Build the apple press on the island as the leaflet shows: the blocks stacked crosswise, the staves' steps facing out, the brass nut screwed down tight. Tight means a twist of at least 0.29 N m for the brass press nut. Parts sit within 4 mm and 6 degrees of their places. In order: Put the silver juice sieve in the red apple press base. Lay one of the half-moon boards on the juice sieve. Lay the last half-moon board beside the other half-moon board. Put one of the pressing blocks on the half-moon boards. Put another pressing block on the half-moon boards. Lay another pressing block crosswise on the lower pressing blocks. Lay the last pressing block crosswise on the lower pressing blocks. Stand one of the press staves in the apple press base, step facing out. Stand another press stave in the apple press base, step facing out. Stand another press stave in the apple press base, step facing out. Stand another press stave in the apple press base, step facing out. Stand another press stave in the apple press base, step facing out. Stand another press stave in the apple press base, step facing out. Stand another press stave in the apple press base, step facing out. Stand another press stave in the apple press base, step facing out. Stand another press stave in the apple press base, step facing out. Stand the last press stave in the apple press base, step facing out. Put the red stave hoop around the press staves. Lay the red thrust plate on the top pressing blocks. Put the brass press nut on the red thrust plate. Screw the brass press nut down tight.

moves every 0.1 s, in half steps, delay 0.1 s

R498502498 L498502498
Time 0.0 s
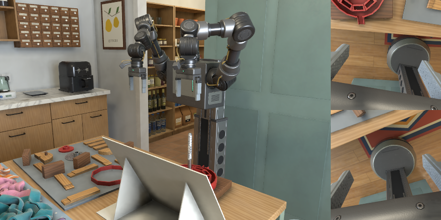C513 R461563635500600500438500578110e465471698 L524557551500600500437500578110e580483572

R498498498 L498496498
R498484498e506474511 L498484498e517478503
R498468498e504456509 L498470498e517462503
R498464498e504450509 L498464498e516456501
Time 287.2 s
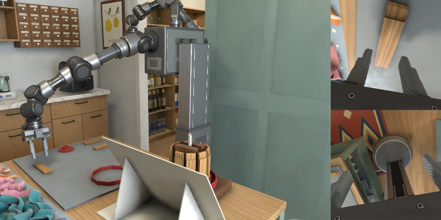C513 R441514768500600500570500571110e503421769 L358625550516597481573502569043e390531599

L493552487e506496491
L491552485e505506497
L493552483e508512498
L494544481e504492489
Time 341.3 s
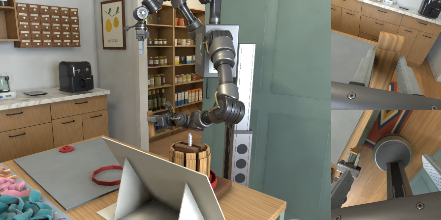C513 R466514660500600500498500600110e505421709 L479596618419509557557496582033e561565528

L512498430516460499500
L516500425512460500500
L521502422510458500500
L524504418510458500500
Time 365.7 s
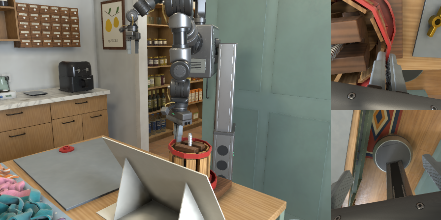C513 R450514694500600500527500596110e502421730 L512596524497600504442494582004e510464517

hold
L496504501500500500500
hold
hold
hold
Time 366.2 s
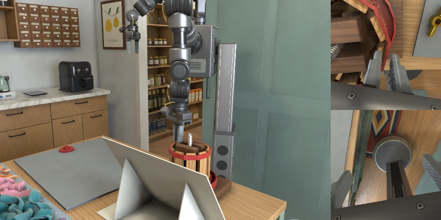C513 R450514695500600500527500596110e502421730 L512596524497600504442495582014e510464517

hold
L496502499
L496498499
L498492498
L498484500
L496476503
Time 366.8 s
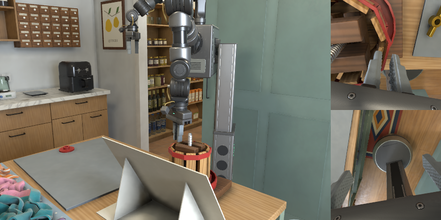C513 R450514694500600500527500596110e502421730 L512595523497600505442494582014e510463517

L495470505
L488462513
L480460520
L466462531500504500500
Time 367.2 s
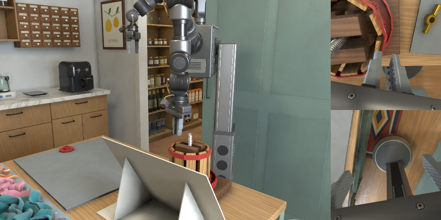C513 R450514694500600500527500596110e502421730 L511588525497600504443494582014e511457520

L451472540502506502500
L435484552503510504500
L422496559503514505540
L408510561504518509500
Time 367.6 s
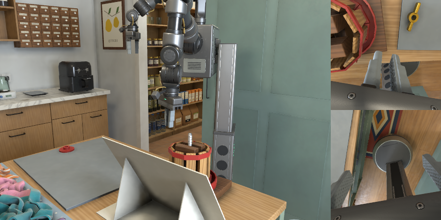C513 R450514695500600500527500596110e502421730 L502582534495600505447493584014e509451523

L400522561502520512500
L394530560502522512500
L390534561502524512500
L389536559503526514500
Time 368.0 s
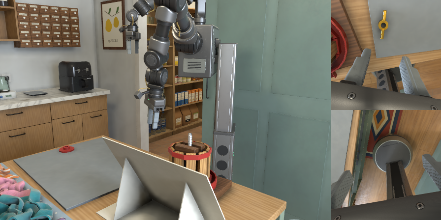C513 R450514694500600500527500596110e502421730 L483586545489599508460488591053e502458521

L390536561503526514500
L392536561503524514500
L392536561501524514500
L390536561501524514500
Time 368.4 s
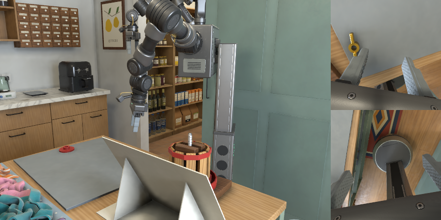C513 R450514694500600500527500596110e502421730 L462593557482597513477483596054e496474516

L388536561501524516500
L389536559499524516500
L390538561499524516500
L390536561497524515500
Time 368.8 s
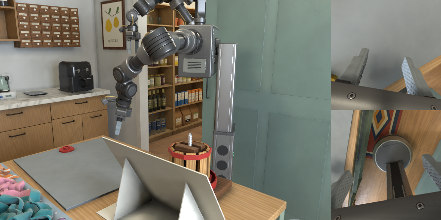C513 R450514694500600500527500596110e502421730 L438600570473595517498481598054e491509516

L392536561497524515500
L391534559497524517500
L391536559497522517500
L391536559495522517500
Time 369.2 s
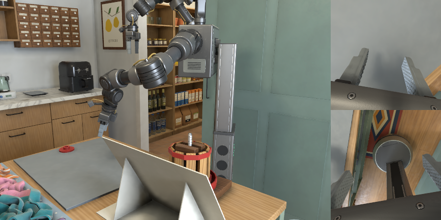C513 R450514694500600500527500596110e502421730 L420606580467592521514483598054e485527523

L393538558495522517500
L391536557495522517500
L391536555495520517500
L391536555496520519500
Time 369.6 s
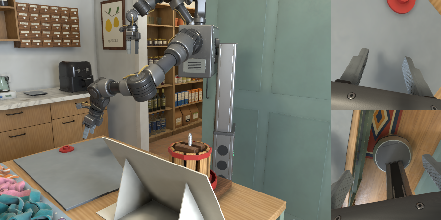C513 R450514694500600500527500596110e502421730 L399612592461589524530488594054e474542537

L393538554496520519500
L402534550493520518500
L413530542493516516500
L427526533495514513500
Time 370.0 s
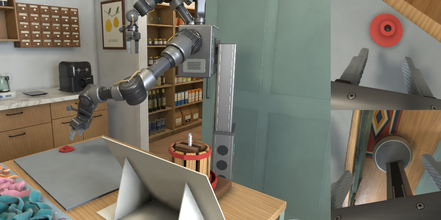C513 R450514695500600500527501596110e502421730 L380618604455585527545495589054e463549552

L441524522498510511500
L459516508500506508500
L475512497499502506500
L490508490
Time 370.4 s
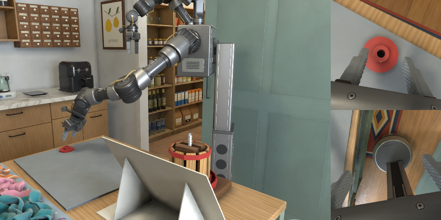C513 R449514697500600499527501596110e502420727 L369621610451583528551500586054e457551561

hold
hold
hold
hold
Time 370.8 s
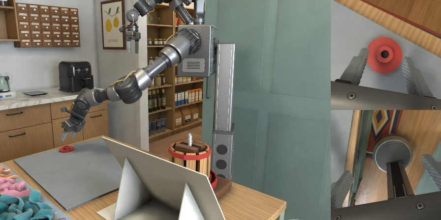C513 R450514693500600500527500596110e502420727 L369622608451582529550500586054e458551561

hold
hold
L493506507
L491508508
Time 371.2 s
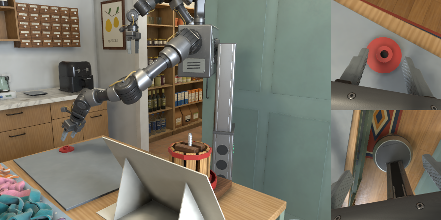C513 R450514695500600500527500596110e502420728 L369622609451582529550500586054e457551563

hold
hold
hold
hold
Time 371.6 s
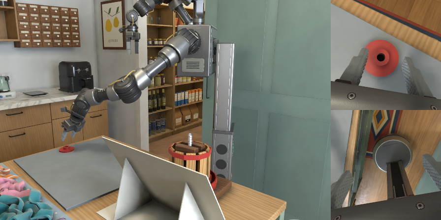C513 R449514696500600499527501596110e502420728 L368622611451582528551501586054e457551563

L498506490
L497510495
L494514501
L491518506
